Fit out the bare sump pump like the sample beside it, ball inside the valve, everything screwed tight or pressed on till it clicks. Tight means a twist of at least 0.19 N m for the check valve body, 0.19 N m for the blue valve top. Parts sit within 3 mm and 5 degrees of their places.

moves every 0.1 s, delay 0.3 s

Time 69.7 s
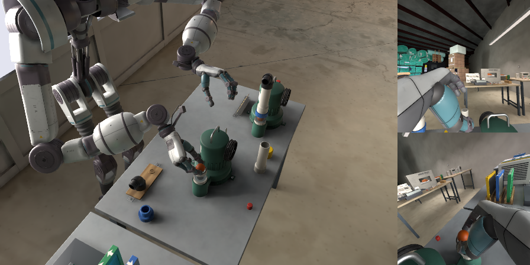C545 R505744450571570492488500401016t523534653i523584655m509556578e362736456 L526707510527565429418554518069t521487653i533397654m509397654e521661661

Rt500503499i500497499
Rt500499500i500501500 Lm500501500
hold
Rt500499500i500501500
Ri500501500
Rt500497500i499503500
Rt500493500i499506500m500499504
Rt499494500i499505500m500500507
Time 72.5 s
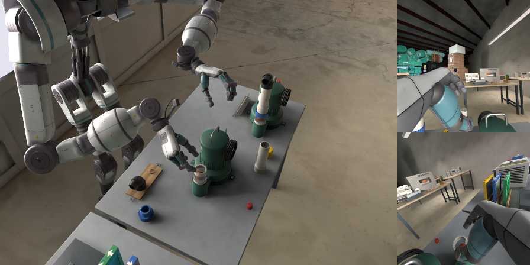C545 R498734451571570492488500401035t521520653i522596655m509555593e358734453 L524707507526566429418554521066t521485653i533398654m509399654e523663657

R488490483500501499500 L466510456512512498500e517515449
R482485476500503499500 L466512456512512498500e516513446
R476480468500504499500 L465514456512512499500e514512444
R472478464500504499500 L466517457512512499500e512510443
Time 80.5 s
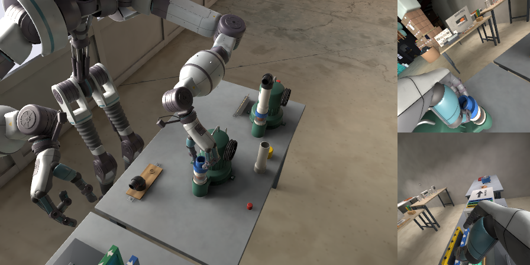C545 R430678361570564469459500409035t521520653i522596655m509555593e297680424 L507734451500600500416500555032t522468653i534416655m509415654e536665569

L499504501
L499506502499500500500
L499506501
L500509500e499502501
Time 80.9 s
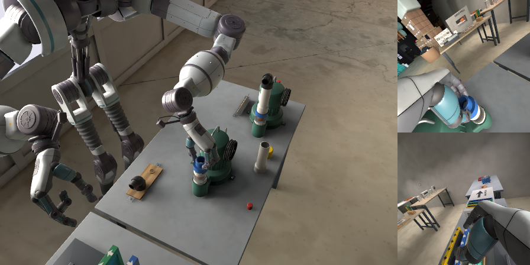C545 R430678361570564469459500409035t521520653i522596655m509555593e297680424 L506735451500600499416500555032t522468653i534416655m509415654e536666570

L501509499e499502500
L500508500e499502500
L499507501e500504501
L500503500499500500500e500501501
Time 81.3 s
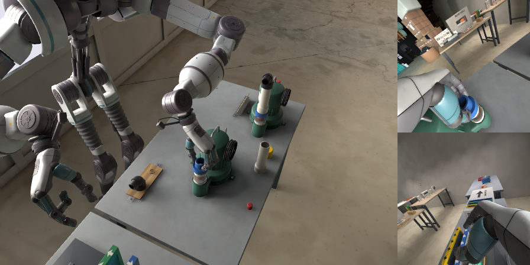C545 R430678361570564469459500409035t521520653i522596655m509555593e297680424 L506738451500600499416500555032t522468653i534416655m509415654e535667570

hold
hold
hold
L500503500501507500500
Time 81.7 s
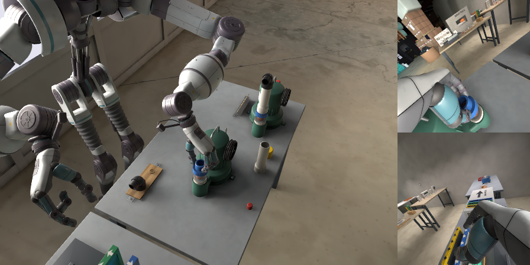C545 R430678361570564469459500409035t521520653i522596655m509555593e297680424 L506739451500600498416501555032t521468653i535416655m509415654e535668570

L500503500502516499500
L500503500502533499500i497513496e510483521
L500503500501547500500
L500502501500550501500e513472528
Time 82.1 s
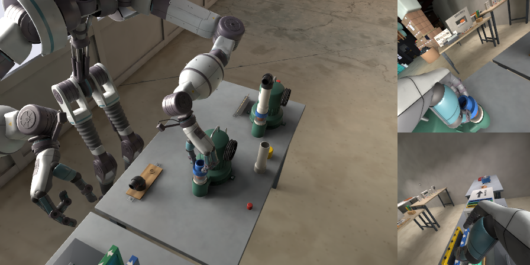C545 R430678361570564469459500409035t521520653i522596655m509555593e297680424 L506740451500600499420501559032t521468653i534416655m509415654e536666572

L500503501500546501500
L500502500500541501500
L500502500500535501500
L500502500500529501500e503467491
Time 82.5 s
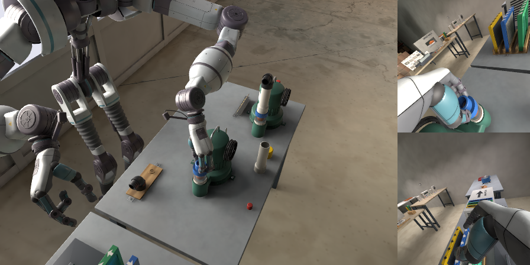C545 R430678362570564469459500409035t521520653i522596655m509555593e297680424 L506740451501600500467500594032t521468653i533416654m509415654e540656581

L500502500501526501500
L500502500501525501500
L500502500500525501500
L500502500500526500500e498502491
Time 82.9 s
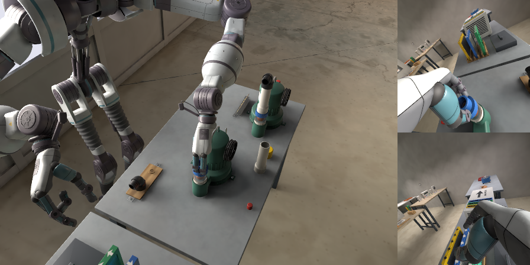C545 R430677361570564469459500409035t521520653i522596655m509555593e297680424 L506740451501600500513500599032t521468653i533416654m509415654e542643579

L500502500501526500500
L499502499501526500500
L499501500500528501500e495523489
L499501500500534500500
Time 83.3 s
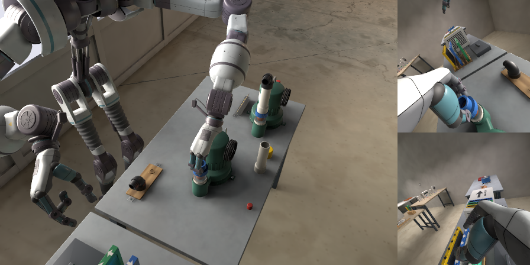C545 R430678361570564469459500409035t521520653i522596655m509555593e297680424 L506740451501600500547500588032t521469653i533416654m509415654e541644576

L499502500501541500500
L499502500501547500500e486516459
L499502500501553500500
L499501499501557499500e477503441
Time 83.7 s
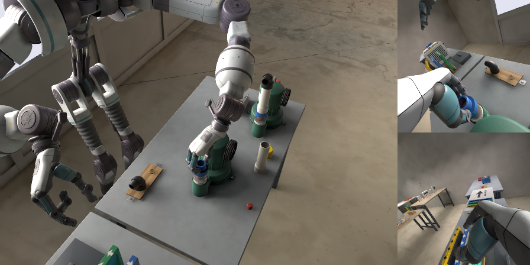C545 R430678361570564469459500409035t521520653i522596655m509555593e297680424 L506740451501600499580500560032t521469653i533417654m509416654e539653569

L499501499502558499500
L498501500502559498500e472493441
L498501500502559498500
L498501500501559498500e475488453
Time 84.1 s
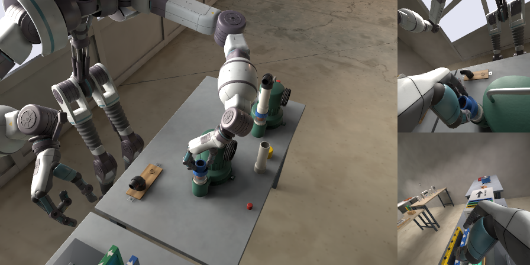C545 R430678361570564469459500409035t521520653i522596655m509555593e297680424 L507740451500600498600500491032t521469653i533417654m509416654e531655548

L498501500501558499500
L499501500501559498500e483483470
L499501500501559498500t499475493m500509497
L499501501501546498500e493482487
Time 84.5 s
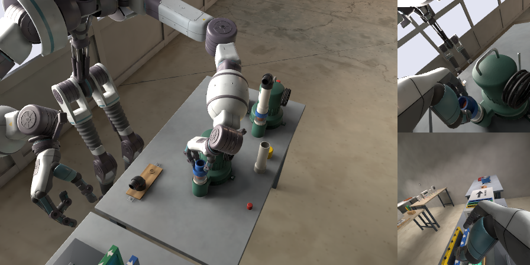C545 R430678361570565469459500409035t521520653i522596655m509555593e297680424 L507740451499600499561499421032t522469653i533417654m509417654e522651531

L498500501501524498500
hold
L499501501
L499501501500500500500
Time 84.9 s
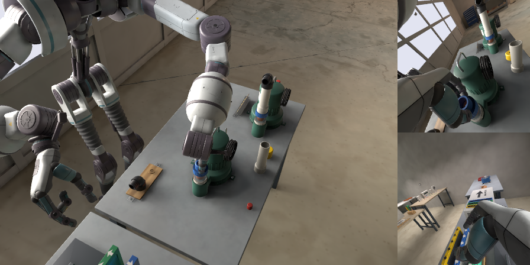C545 R430678361570564469459500409035t521520653i522596655m509555593e297680424 L507740451499600500496500400032t522469653i533417654m509417654e519645525

hold
hold
Lt499487497i499506498m500505498
Lt499500500i500501500m500501500
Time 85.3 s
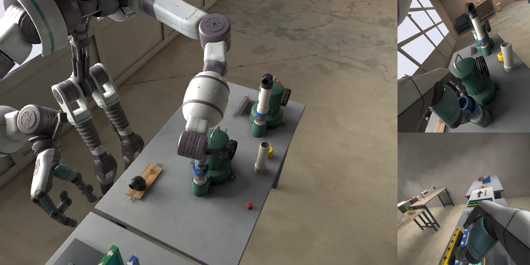C545 R430678361570564469459500409035t521520653i522596655m509555593e297680424 L506740451500600500494500400032t522469653i533417654m509417654e519645525

L499501501500499500500t500501500i500499500m500499500
hold
L500501500500498499500t500500499i500499500m500499500
L500500500500495499500i500498500m500498500
L500500500500477500500t500504500i500494500m500494500
L501500500500458500500t499507500i500491500m500492500e504515509
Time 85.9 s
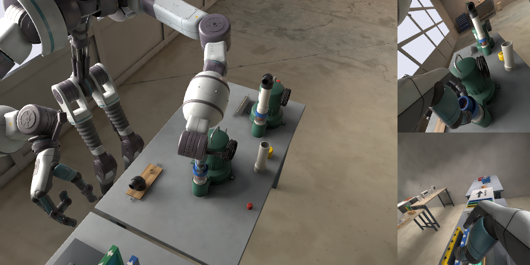C545 R430678361570564469459500409035t521520653i522596655m509555593e297680424 L506740451500600500495500400036t523472653i533416654m509415654e519645525

L502501500500446500500i500492500
L502500500500444500500t499502500i500496500e514514524
L501501501499444501500
L501499501499444501500i500501500e524510541
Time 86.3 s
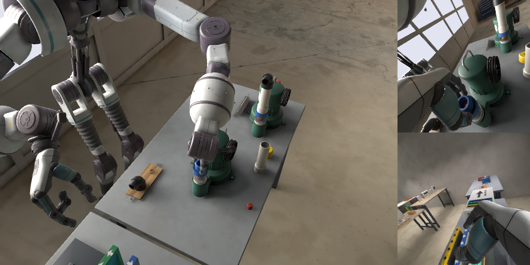C545 R430677361570564469459500409035t521520653i522596655m509555593e297680424 L506740451501600500542500409050t522478653i534407654m509408654e520650528

L501499501499444501500
L501499501499444501500e526505553
L501500501499444501500
L501499501498444501500e524497558
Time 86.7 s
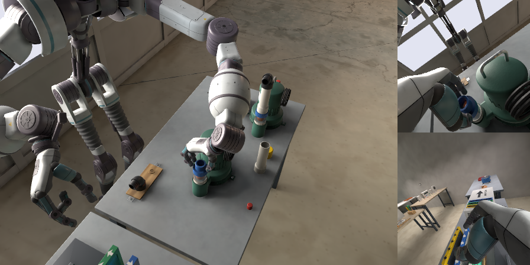C545 R430678361570564469459501409035t521520653i522596655m509555593e297680424 L506740451501600501594499465051t521478653i534407654m509407654e528655543

L500499501498446501500
L500499501498449501500e517487548
L500499500498457501500
L500498500498465501500e510480526
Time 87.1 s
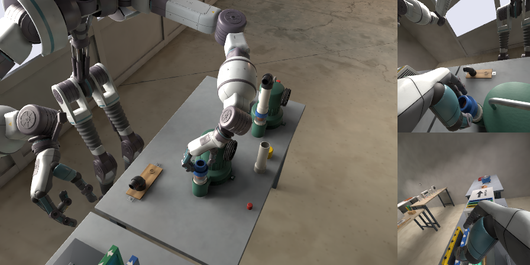C545 R430678361570564469459501409035t521520653i522596655m509555593e297680424 L507740451501600502592498540050t521477653i534407654m509407654e537654564

L499499500498469501500e507473515
L500500500498471500500e505463505
L500499500499474500500
L499500500499478500500e500461491
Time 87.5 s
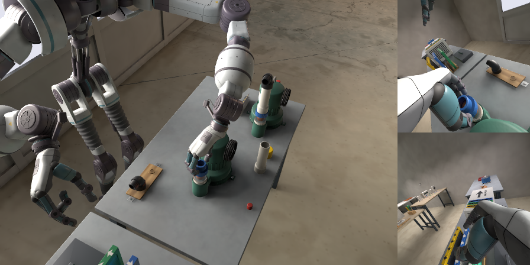C545 R430678361570564469459501409035t521520653i522596655m509555593e297680424 L506740451500600501558499581050t521477653i534407654m509407654e541646574

L499500500499480500500
L499498500499480500500
L499500501500480500500e501503504
L500500501500478500500
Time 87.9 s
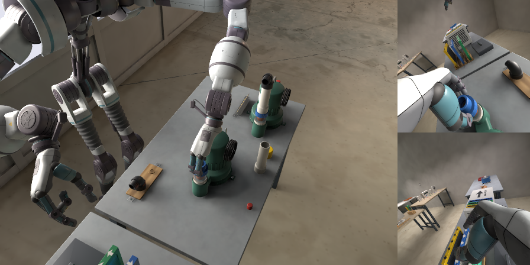C545 R430678361570564469459500409035t521520653i522596655m509555593e297680424 L507740451500600500528500596050t521477653i534407654m509407654e541630572

L501500500500472500500
L500501500500466500500e500536510
L500500499499462500500
L500499499499456499500e494531490
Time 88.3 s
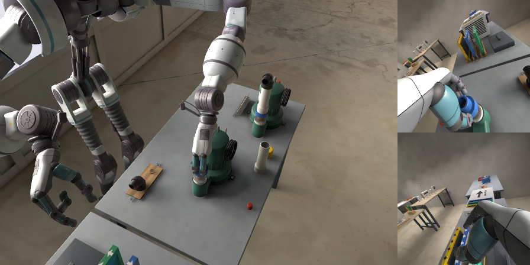C545 R430678361570564469459500409035t521520653i522596655m509555593e297680424 L506740452500600501496499600050t521477653i534407654m509407654e542636575

L499501500500450499500
L499500499500446499500e487527463
L500501499501444499500
L500501499501444499500e479525451
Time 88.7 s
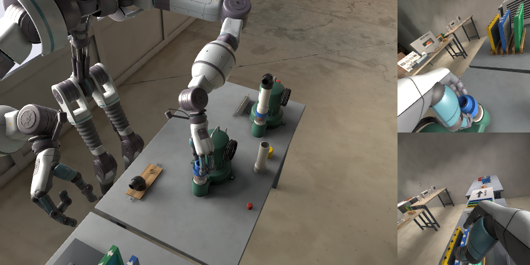C545 R430677361570564469459500409035t521520653i522596655m509555593e297680424 L506740451499600500440500580050t521477653i534407654m509407654e540649573

L499501500502444499500
L498501500502444499500e474521452
L497502501502449500500t500499500i500501500m500501500e478502453
L499500500502469499500t500495500i500505500m500505500e488486466
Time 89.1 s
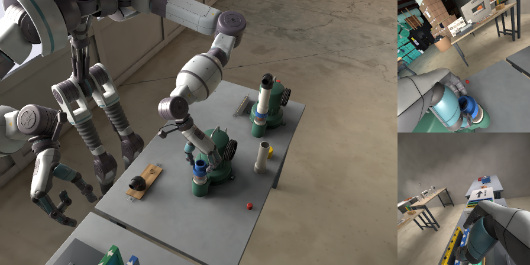C545 R430677361570564469459500409035t521520653i522596655m509555593e297680424 L507740451499600498401500515050t521477653i534407654m509407654e533660556

L500499500t500492500i500508500m500508500e496483482
Lt500489500i500510500m500510500e499486492
Lt500490500i500511500m500499500
Lt500497500i500499500m500503499e500492498
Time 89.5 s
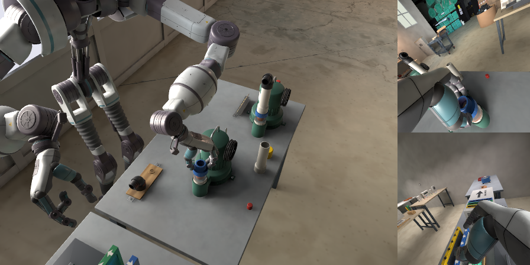C545 R430678361570565469459501409035t521520653i522596655m509555593e297680424 L506740451500600500405500468043t521473653i534411654m509410654e527659543

L499500500500501501500t501488497i499503499m500507497
Lt502480494i498507497m500511496
R500500500 Lt501489497i499506498m500505498
Lt501488497i499507498m500505499
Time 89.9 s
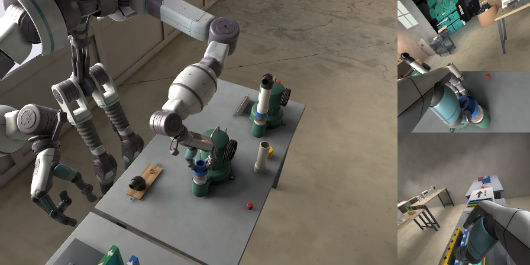C545 R430678361570564469459500409035t521520653i522596655m509555593e297680424 L506740451500600500405500469035t522470653i534414655m509413654e527656542

hold
L500500500500513500500t501484496i499509498m500507498
L500500500500534500500t501481496i499510498m499508498e515481521
L500500501500550500500t501484496i499509498m499507498
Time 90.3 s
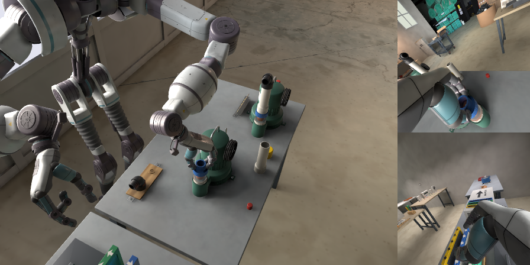C545 R430678361570564469459500409035t521520653i522596655m509555593e296680424 L506740451500600500405500470034t522469653i533415654m509415654e528656542

L500500501500555500500t501482496i499510498m500508498e523472540
L500500501500556500500t502479494i499511497m500509497e521473544
L500500500500556501500t501476493i499512497m500510497e519474546
L500500500500556501500e516476544
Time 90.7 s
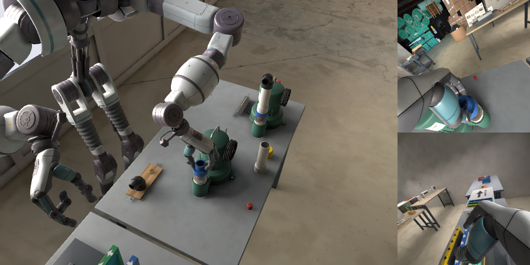C545 R430678361570564469459501409035t521520653i522596655m509555593e296680424 L506740451501600501404501527033t522469653i533416654m508416654e534647553

L500500501499556502500i498513497m500511496e512474535
L500500501499553502500
L499500500500548502500e502461506
L499501500500542501500e494449485
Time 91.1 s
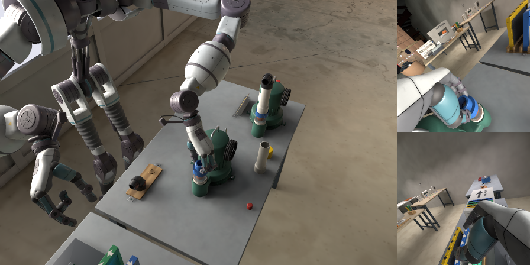C545 R430678361570564469459500409035t521520653i522596655m509555593e296680424 L506740451501600501451500587032t521468653i534416654m509416654e540636568

L499500500500530501500
L499500500500517501500
L499500500501510501500
L499500500501508500500
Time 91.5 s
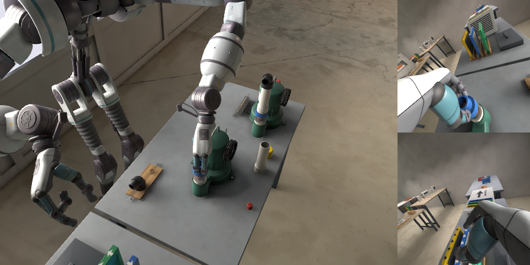C545 R430678361570564469459500409035t521520653i522596655m509555593e297680424 L506740451501600499507500600032t521468653i533416654m509416654e539619566

L498500501501508500500t504476494e486473476
L498500501501508500500e485475475
L498500499501508500500
L498500498500508499500
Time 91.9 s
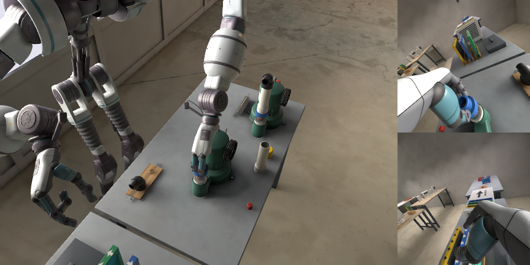C545 R430678361570564469459500409035t521520653i522596655m509555593e297680424 L507740451500600500520500598032t520468653i533416654m509415654e535609558

L499500500500508500500
L500500501500509500500
L500500500501509501500
L499500500501509500500t503477494i499511497m499509497
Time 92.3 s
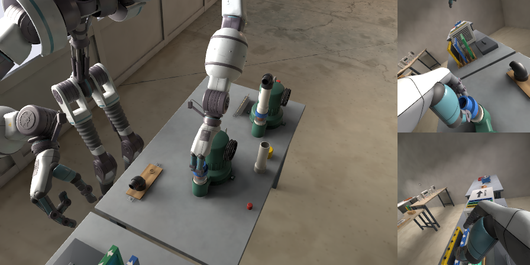C545 R430678361570564469459501409035t521520653i522596655m509555593e296680424 L507740451501600500531500595032t521469653i533417654m509417654e536612560

L499500500500510500500t503475493i499512497m499510497
L499500500500516500500t502477494i499511497m500509497
L500500501500524500500t502475493i499512497m500510497
L500500501500529501500
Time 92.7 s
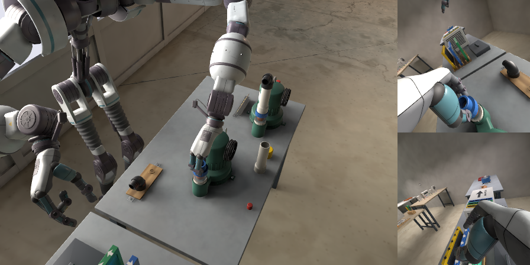C545 R430678361570564469459501409035t521520653i522596655m509555593e296680424 L507740451501600500543499590032t522469653i533417654m508417654e540625567

L500500500500532500500e496534493
L499500500500539500500
L499500500501546499500e487521465
L499501500501552500500e482515453
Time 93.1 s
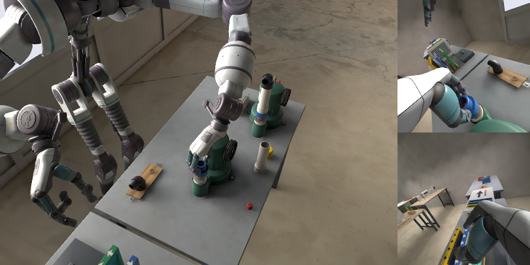C545 R430678361570564469459500409035t521520653i522596655m509555593e296680424 L507740451500600500573500568032t521469653i534416654m509416654e540642569

L499500500501555499500
L499500500501556499500e475503443
L499500500501555498500
L499500500501555498500e472493447
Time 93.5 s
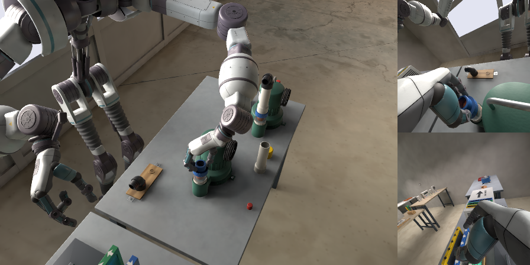C545 R430678361570565469459500409035t521520653i522596655m509555593e297680424 L507740451499600499600501505032t521469653i534417654m508416654e534650554

L499500500501556498500
L499500500501556497500e475487459
L499500500501556497500
L499500500501556497500e485481475
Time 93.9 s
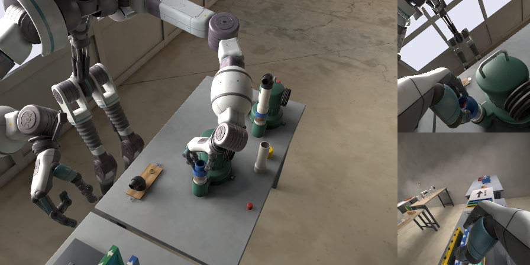C545 R430678361570564469459500409035t521520653i522596655m509555593e297680424 L507740451498600499575500434032t522469653i534417654m508417654e524649534

L500500500500552498500
L500500501500534498500
L500500500500514498500
hold
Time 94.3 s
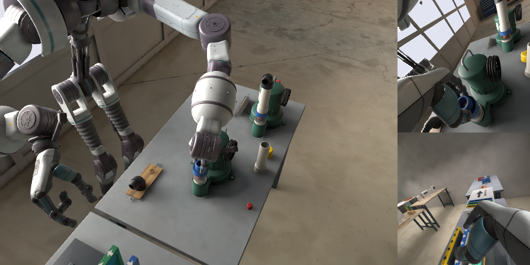C545 R430678361570565469459501409035t521520653i522596655m509555593e297680424 L506740451499600500508500400032t523469653i534417654m509417654e518643524

hold
Lt500481495i498509498m500507498
Lt500493498i499503499m500502499
L500500501500499500500t500501500i500499500m500499500
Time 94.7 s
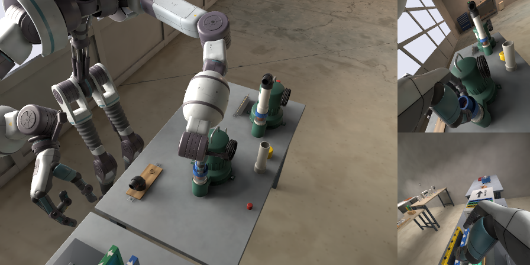C545 R430678361570564469459500409035t521520653i522596655m509555593e297680424 L506740451500600500496500400032t523469653i534417654m509417654e518642523

hold
L500500500500498500500i500499500m500499500
L500500500500495500500t500500499i500499500m500499500e499498500
L500500500499476500500t500502500i500497500m500497500e502505504
L501500500499455500500t500506500i500493500m500493500
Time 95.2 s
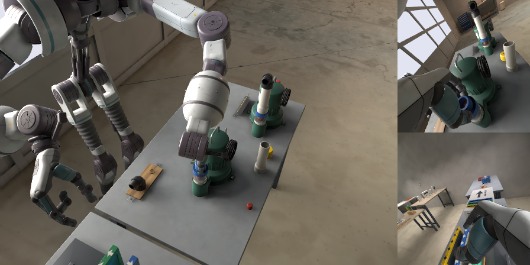C545 R430678361570564469459500409035t521520653i522596655m509555593e296680424 L506740451500600500497500400036t523472653i534415654m509416654e518642523

L502502501500443500500t499506500i500492500m500493500e513519520
L502501501500441501500t499504500i500495500
L502499500499440501500t499501500m500497500e524510537
L502499501499440501500
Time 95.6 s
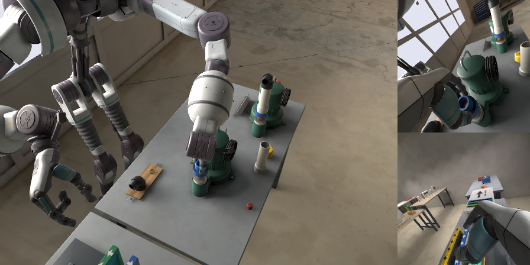C545 R430678361570564469459501409035t521520653i522596655m509555593e296680424 L506740451501600500538499407044t523475653i534410655m509411654e520646527

L501499501499440501500e529504553
L500500502499440501500e529501558
L501499501499440501500e527495560
L501499501498442501500e524490559
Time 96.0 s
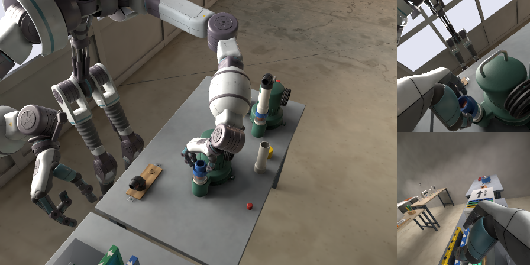C545 R430678361570564469459501409035t521520653i522596655m509555593e296680424 L506740451501600501594499466051t522478653i534407655m509407654e530650544

L500499501497448501500
L499499501497455502500e513479537
L499499500498462501500t500498500i500502500m500501500
L500499499498476501500t500494500i500505500m500505500
